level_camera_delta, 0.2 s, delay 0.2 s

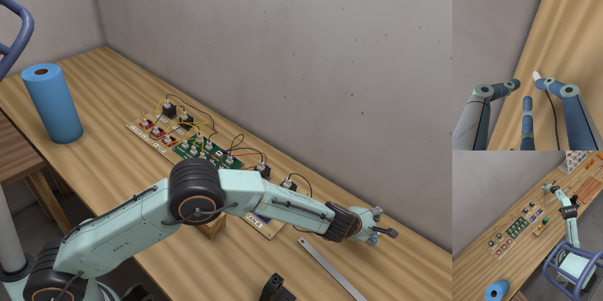R 455 753 497, 70 61 37, -50 79 -34, 30, tips 0 -23 146, 20 12 146, -20 12 146. Base. Camera 1679, 3 69 73, 100 -4 0

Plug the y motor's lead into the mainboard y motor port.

R512531501506506502499i500500500m500500500
